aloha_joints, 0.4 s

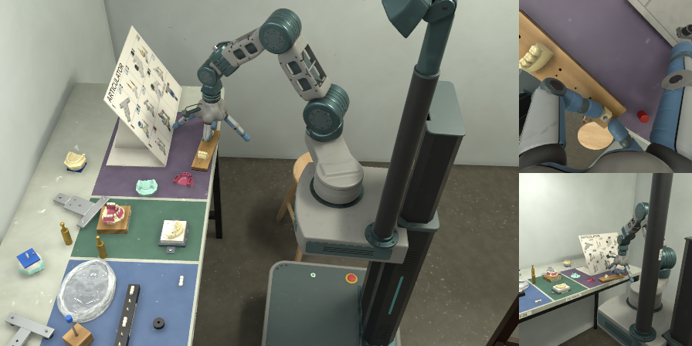R joints 73 -55 28 110 -1 39 77, 479 -269 8, 5 -1 -100, -7 -100 0, 18, tips 0 -19 128, 124 0 138, 0 18 127, -124 0 138. Torso joints 583. Base. Camera 191 1115 1221, 6 -71 -70, -99 -10 2
[1.267, -0.968, 0.487, 1.928, -0.012, 0.675, 1.348, 0.11, 0.000, -0.019, 0.128, 0.124, 0.000, 0.138, 0.000, 0.018, 0.127, -0.124, 0.000, 0.138, 0.583, 0.000, 0.000, 0.000]

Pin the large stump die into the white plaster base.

[1.267, -0.969, 0.488, 1.930, -0.012, 0.670, 1.349, 0.05, 0.000, -0.014, 0.128, 0.124, 0.000, 0.138, 0.000, 0.013, 0.127, -0.123, 0.000, 0.139, 0.583, 0.000, 0.000, 0.000]
